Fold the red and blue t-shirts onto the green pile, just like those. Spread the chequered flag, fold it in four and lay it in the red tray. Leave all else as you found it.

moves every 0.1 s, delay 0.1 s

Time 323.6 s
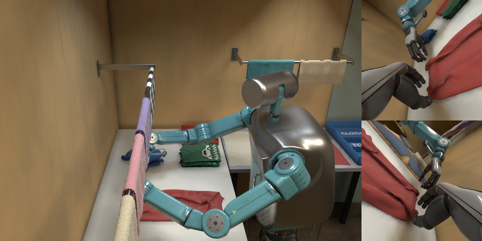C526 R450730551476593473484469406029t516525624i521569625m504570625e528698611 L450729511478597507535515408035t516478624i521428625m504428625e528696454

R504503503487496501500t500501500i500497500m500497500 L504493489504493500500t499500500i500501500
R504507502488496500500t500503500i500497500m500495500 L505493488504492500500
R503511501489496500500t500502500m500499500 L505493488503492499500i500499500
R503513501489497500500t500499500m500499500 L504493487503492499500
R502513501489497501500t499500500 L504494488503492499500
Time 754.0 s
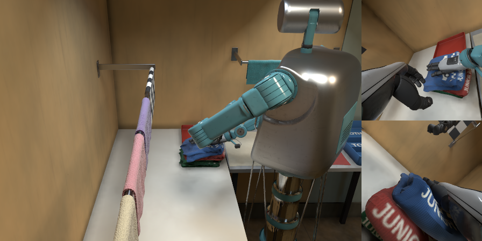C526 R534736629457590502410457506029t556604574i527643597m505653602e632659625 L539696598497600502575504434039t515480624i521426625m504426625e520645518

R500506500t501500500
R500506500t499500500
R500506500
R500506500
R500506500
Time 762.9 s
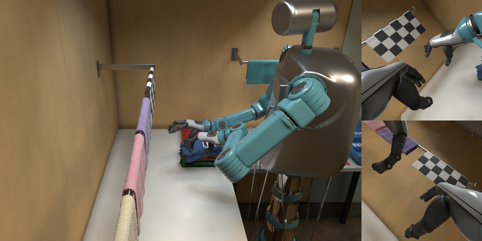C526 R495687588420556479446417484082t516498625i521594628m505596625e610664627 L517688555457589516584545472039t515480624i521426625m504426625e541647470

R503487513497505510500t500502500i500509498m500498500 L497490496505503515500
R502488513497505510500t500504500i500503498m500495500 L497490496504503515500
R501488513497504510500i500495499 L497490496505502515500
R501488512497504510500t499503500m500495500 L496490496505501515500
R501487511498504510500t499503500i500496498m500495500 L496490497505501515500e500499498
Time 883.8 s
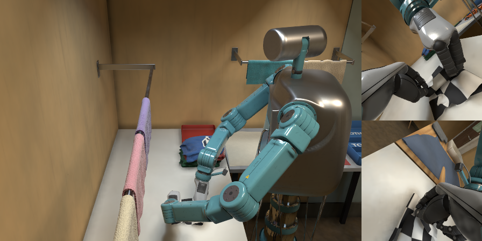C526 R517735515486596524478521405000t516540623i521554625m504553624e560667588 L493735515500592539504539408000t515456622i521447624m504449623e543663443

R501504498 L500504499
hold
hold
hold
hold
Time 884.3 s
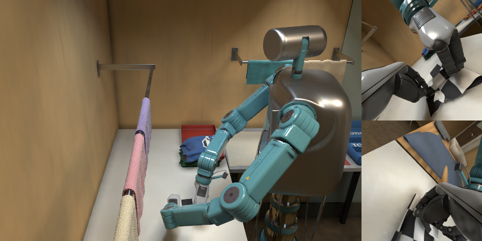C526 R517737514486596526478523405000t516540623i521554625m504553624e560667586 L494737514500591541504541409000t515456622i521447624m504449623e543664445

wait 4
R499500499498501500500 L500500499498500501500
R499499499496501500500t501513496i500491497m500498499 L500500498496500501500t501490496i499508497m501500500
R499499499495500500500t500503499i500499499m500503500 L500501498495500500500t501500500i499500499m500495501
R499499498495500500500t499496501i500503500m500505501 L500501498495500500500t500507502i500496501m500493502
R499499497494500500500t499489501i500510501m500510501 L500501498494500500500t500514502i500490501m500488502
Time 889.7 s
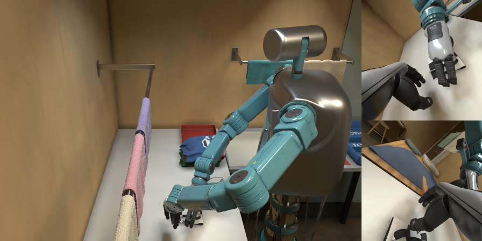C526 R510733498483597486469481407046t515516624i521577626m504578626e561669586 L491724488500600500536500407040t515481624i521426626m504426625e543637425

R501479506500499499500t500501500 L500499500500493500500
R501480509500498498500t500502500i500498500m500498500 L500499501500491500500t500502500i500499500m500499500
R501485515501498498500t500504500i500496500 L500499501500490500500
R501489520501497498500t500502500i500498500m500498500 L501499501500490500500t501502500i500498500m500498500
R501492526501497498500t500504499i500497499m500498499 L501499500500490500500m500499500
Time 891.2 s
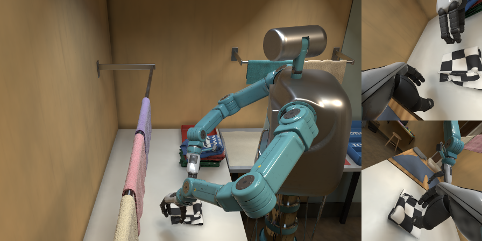C526 R511719536494599490479489403034t515522624i521571625m504572625e559661621 L493722491500600500578500438049t515485624i521421626m504421625e547639422

R496507531501497497500t500502500i500499500m500499500 L504500512500489500500i500499500
R495508530501497497500t500503500i500498500 L505501514500489500500
R495509528501498498500t500500501i500500501 L506500518500490500500t500501500m500499500
R496508524501498498500t500502500i500498500 L506501521500490501500
R496507520502498498500t500499500i500501500m500499500 L507501523500490500500i500499500
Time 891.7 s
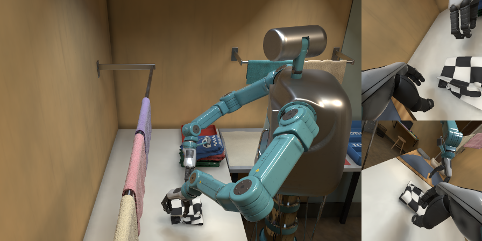C526 R509723552498600491484491402030t515525624i521569625m504571625e562661628 L496721498500600500589500453050t515486624i521421626m504420625e546645425

R497505514i500501500 L506501523500489500500e490514518
R498503510i500501500 L505502523500490500500
R499502506500499500500 L503503523500492500500
L503505522500494500500
L503507521500495500500
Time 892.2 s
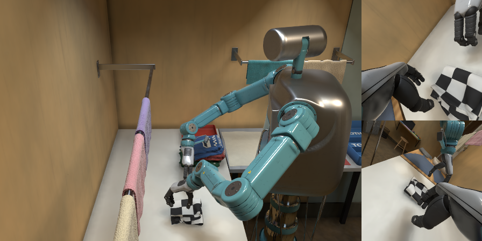C526 R508725560500600493486493401030t515524624i521569626m504570625e563661629 L499722510500600500595500470051t515486624i521420626m504420625e542653435

R500500499 L502509520500495500500
L501509518500495500500
L501508515
L501506510500498500500
L500504507500498500500
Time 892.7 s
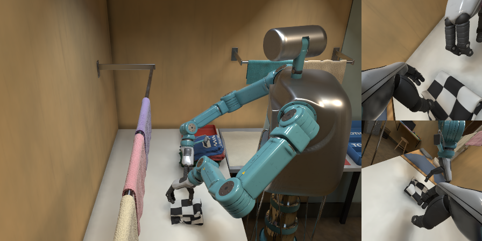C526 R508725559500600493487493401030t515524624i521569625m504570625e563661629 L500727520500600500598500478051t515486624i521420626m504420625e539660444

L500502504
hold
hold
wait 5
L500502500
L500503500
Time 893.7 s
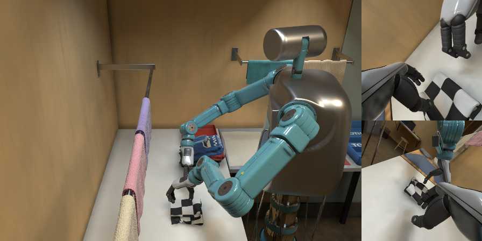C526 R508725559500600493487493401030t515524624i521569625m504570625e563661629 L500728522500600500598500480051t515486624i521420626m504420625e539661447

L501505500500499500500
L501506499
L500508499499498501500
L500509499e499502503
L501509498500498500500
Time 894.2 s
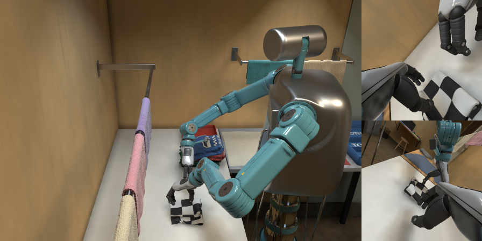C526 R508725559500600493487493401030t515524624i521569625m504570625e563661629 L500730521500600500598500481051t515486624i521420626m504420625e540663447

L501509497500498500500i500501500m500501500
L501509497500498500500
L501508497500498500500
L501508497500498500500
L501507496500498500500t500499500
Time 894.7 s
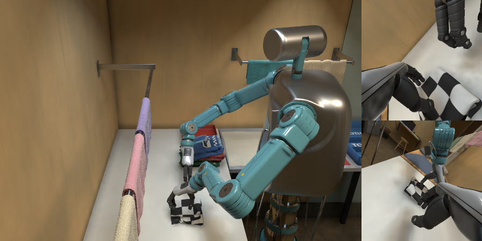C526 R508725559500600493487493401030t515524624i521569625m504570625e563661629 L500735520500600500599500485051t515486624i521420626m504421625e541664448

L501507494500498500500
L500507493500498500500
L500506492500498500500
L500504491500498500500
L500502490
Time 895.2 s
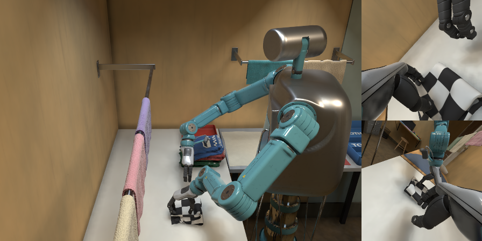C526 R508725559500600493487493401030t515524624i521569625m504570625e563661629 L501739517500600500599500488050t515486624i521421626m504421625e542666447

L501501491
L501500491
L500500490
L500500490
L500501490
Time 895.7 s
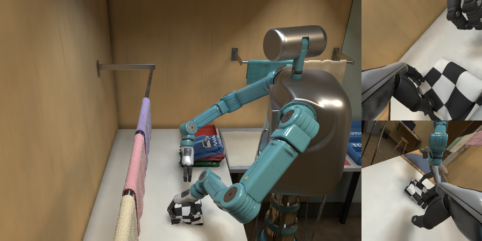C526 R508725559500600493487493401030t515524624i521569625m504570625e563661629 L501739512500600500599500489050t515486624i521421626m504421625e544664443

L500501490
L500500491
L500500490
L500499491
L500498492
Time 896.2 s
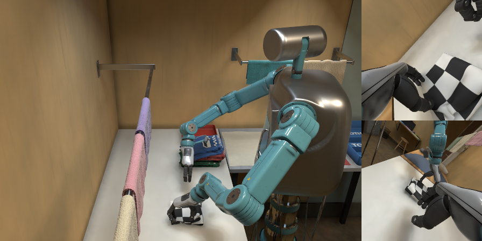C526 R508725559500600493487493401030t515524624i521569625m504570625e563661629 L501739507500600500599500490050t515486624i521421626m504421625e545663439

L500497492e500493494
L500496493
L500496495
L500497496
L500496497
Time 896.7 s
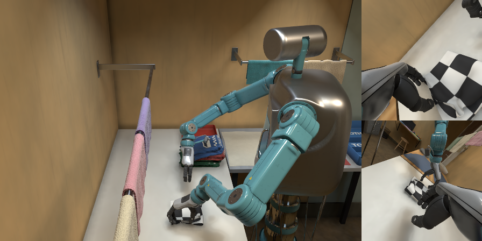C526 R508725559500600493487493401030t515524624i521569625m504570625e563661629 L501738503500600500599500489050t515486624i521421626m504421625e546660436

L501490495500502500500
L503483492500505500500
L504480491500506500500
L505480491500507500500
L506483490500508500500
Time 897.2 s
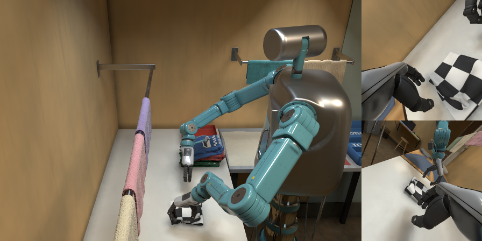C526 R508725559500600493487493401030t515524624i521569625m504570625e563661629 L502732500500600500599500484050t515486624i521421626m504421625e547655431

L508485489500508501500
L511487489501509501500
L513487488501510502500
L515488488501510502500
L516490488500510501500
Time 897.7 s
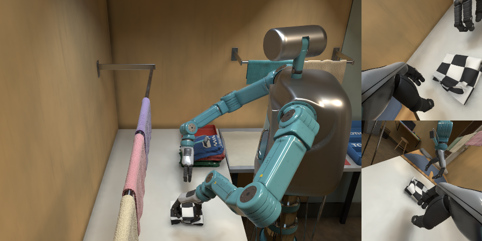C526 R508725559500600493487493401030t515524624i521569625m504570625e563661629 L506723495497600501595503469050t515486624i521421626m504421625e552647422

L517492488500509501500
L516493489501508501500
L513496492501506501500
L509498494500504501500
hold
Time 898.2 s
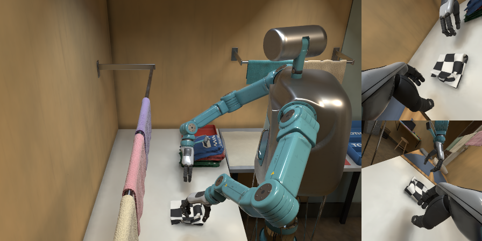C526 R508725559500600493487493401030t515524624i521569625m504570625e563661629 L514719489495600502589505455050t515486624i521421626m504421625e559639415

hold
L500500500
hold
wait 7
Re506511496
Re512520491
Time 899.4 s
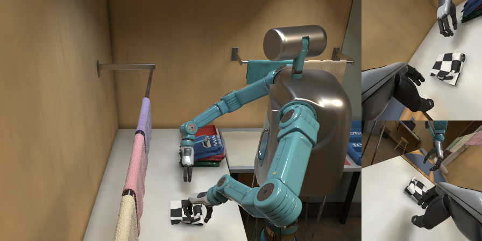C526 R508725559500600493487493401030t515524624i521569625m504570625e563661629 L516719488495600502588506453050t515486624i521421626m504421625e560638414

Re514523487
Re513521485
Re513521483
Re512520481
Re512518479
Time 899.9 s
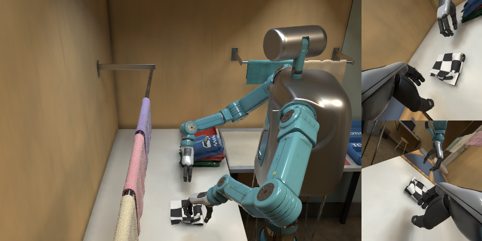C526 R508725560500600492487493401031t515524624i521569625m504570625e571674620 L516719488495600502588506453050t515486624i521421626m504421625e560638414

Re511516477
Re510514475
Re509513473
Re507510475
hold
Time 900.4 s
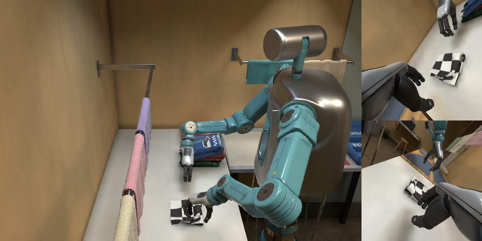C526 R508725560500600492487492401031t515524624i521569625m504570625e575680610 L516719488495600502588506453050t515486624i521421626m504421625e560638414

hold
hold
R499502500 L500503500
R500509500e498508506 L500510500e506515499
R500518499e497517510 L500517500500500499500e510528498
R500523500e497522512 L500522500e512534498
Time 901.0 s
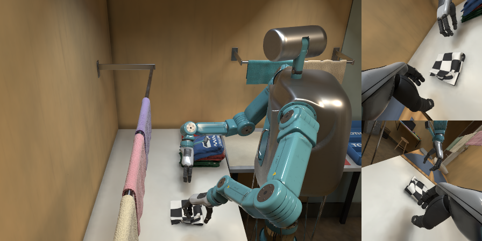C526 R508727559500600493487493401031t515524624i521569625m504570625e575682607 L515721488494600502588506453050t515486624i521421626m504421625e561641414

R499518500e496520511 L499519500e511530498
R500512500e497513509 L500513500e511524499
Re498505507 L500504500500500501500e510514499
R500500500
hold
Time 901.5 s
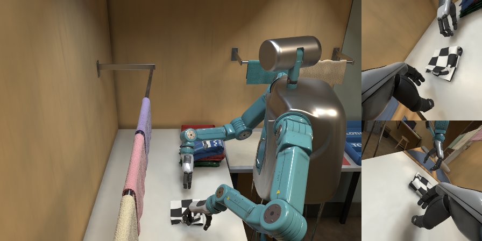C526 R508735559500600493487493401031t515524624i521569625m504570625e574690612 L515729488495600502588505453050t515486624i521421626m504421625e566654413

hold
hold
R500500496
R499500492501499500500t500501500i500499500
R498500486502498500500m500499500
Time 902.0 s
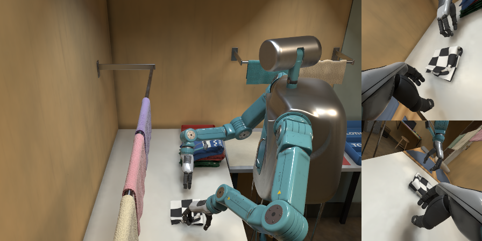C526 R508735558500600493487493401030t515524624i521569625m504570625e574690612 L515728488495600502588505453050t515486624i521421626m504421625e567655413

R498500482502498500500m500501500
R499500479502498500500m500499500
R498500478502497500500m500500501
R498500477502497500500t500504499i500497499m500498499
R498500477502497500500t500501500i500499500m500498500
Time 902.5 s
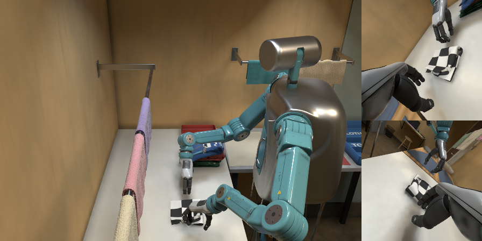C526 R507735549500600497491497400029t515525624i521568625m504569626e570688606 L515729488495600502588505453050t515486624i521421626m504421625e567655413

R498500478502497500500t500503500i500498500e490492487
R498500480502497501500t500506499i500496499m500498500e488490492
R499501485t500499500i500501500m500499500e490492496
R499500489500499500500m500501500e493494497
R499500495500499500500i500503501m500501500
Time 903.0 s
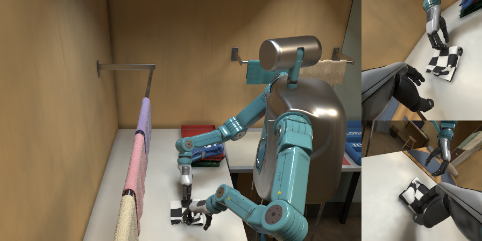C526 R506735539500600500496500400022t515529624i521566625m504567625e564684600 L515729488495600502588505453050t515486624i521421626m504421625e567655413

R500500498
hold
hold
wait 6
R500501500
R500503500
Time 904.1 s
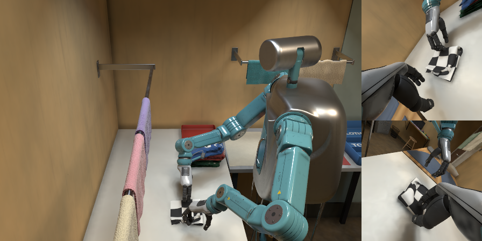C526 R506735538500600500496500400027t515526624i521568626m504568625e563683599 L515729488495600502588505453050t515486624i521421626m504421625e567655413

R500505499
R500506499e498498500
R500506499e497497501
R499506500e498498500
R499506500e498499499
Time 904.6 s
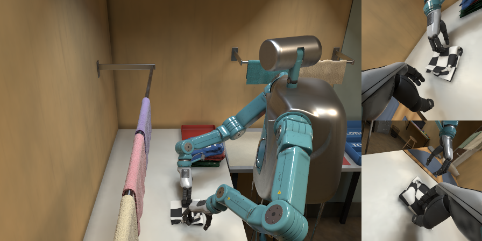C526 R506738538500600500496500400027t515526624i521568626m504568625e563683599 L515728488495600502588505453050t515486624i521421626m504421625e567654413

R500506499e499500499
R500506499e499500499
R500506499e499499499
R500505499e498498499
R500506500e498499499
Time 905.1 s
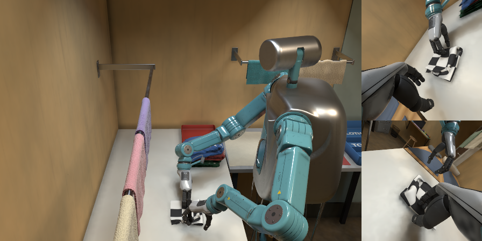C526 R506741537500600500496500400027t515526624i521568626m504568625e562682599 L515728488495600502588505453050t515486624i521421626m504421625e567655413

R500506500e498499499
Re499500500
R500500501
hold
hold
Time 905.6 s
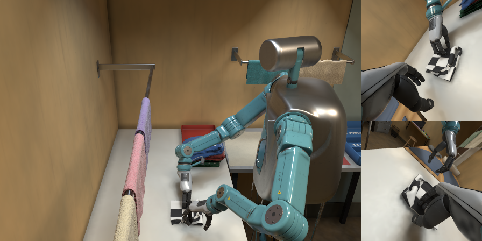C526 R506742537500600500496500400026t515526624i521567625m504567625e562682599 L515729488495600502588505453050t515486624i521421626m504421625e567655413

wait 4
R500502500
hold
hold
R500503500t500503500i500498500m500497500
Rt500504500i500497500m500499500
Rt500500501i500499500
Rt500502500i500498500m500499500
Rt500507498i500495498m500497499
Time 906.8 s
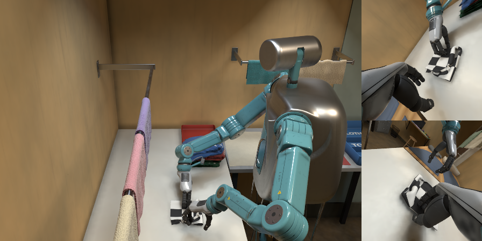C526 R506742537500600499497499400023t515528625i521565625m504566625e562682599 L515729488495600502588505453050t515486624i521421626m504421625e567655413

Rt500504500i500497500m500498500
Rt500503499
Rt501508498i500495499m500498500
R500503502t502516494i500489496m500495498
Rt501513496i500491497
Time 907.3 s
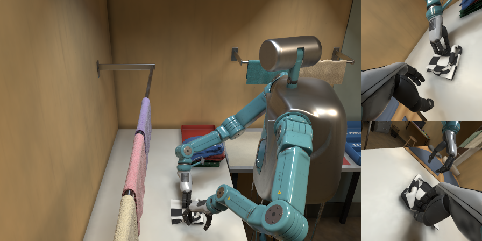C526 R506742537500600500496500400009t516537622i521560624m504562624e562682599 L515729488495600502588505453050t515486624i521421626m504421625e567655413

R500503501t500506498m500498500
Rt500503500i499498500
Rt500501500m500500501
R500503501t500500501i500499501
Rt500503500i500497500m500499501
Rt500505499i500496499m500499500
Rt501510497i500494498m500497500
Rt501513495i500491497m500496499
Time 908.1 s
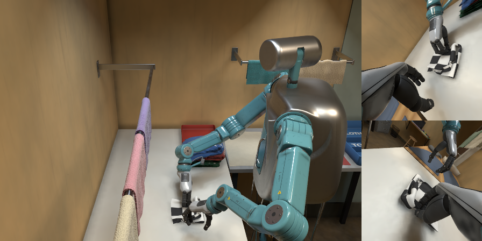C526 R506742537500600499497499400001t516541622i521555624m504558624e562682599 L516729488495600502588505453050t515486624i521421626m504421625e567655413

R500503501m500496499
Rt501513495m500496499
Rm500496499
Rt501514494i499490496
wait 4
R501501500
R501498500e497497503
R500494500e496495505
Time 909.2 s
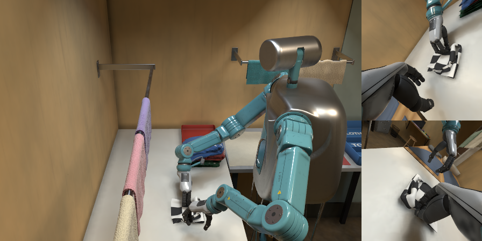C526 R506742537500600500496500400000t517541623i522555624m504556624e562682599 L515729488495600502588505453050t515486624i521421626m504421625e567655413

R500489499e495495506
R501485498500499500500e496496505
R501483498e496496505
R500481498e496497504
R500480498500501499500
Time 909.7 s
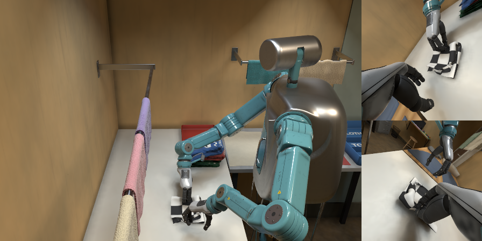C526 R506736537500600500497500400000t517541623i522555624m504556624e560680602 L515728488495600502588505453050t515486624i521421626m504421625e567654413

R500480497
R500480497499501500500m500496498
R500480498498501500500
R500480498498501500500
R500480499499501500500
